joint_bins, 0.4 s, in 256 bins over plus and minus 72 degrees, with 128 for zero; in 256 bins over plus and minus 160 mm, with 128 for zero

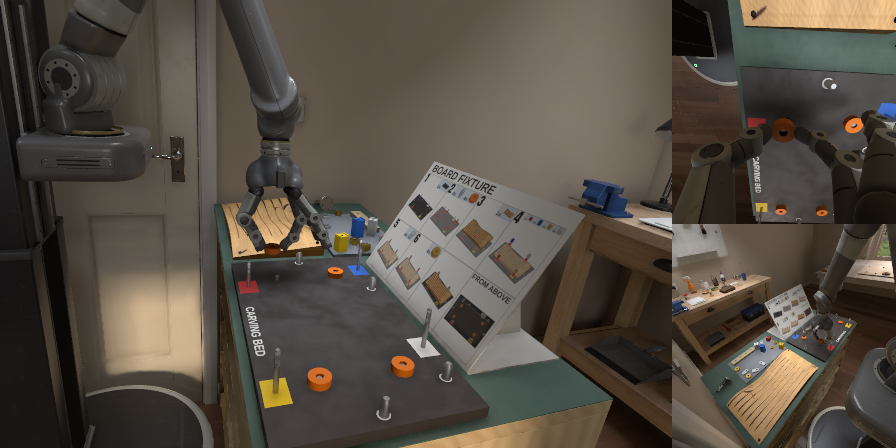R joints 24 24 -2 131 -15 26 -25, 412 -199 101, 0 -8 -100, 100 -1 0, 28, tips 0 -28 176, 30 106 170, 0 24 178, -30 106 170. Torso joints 856. Base. Camera 256 -969 407, 34 89 -32, 94 -32 9

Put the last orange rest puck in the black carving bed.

133 140 128 122 130 121 125 22 128 128 128 128 128 128 128 128 128 128 128 128 128 128 128 128
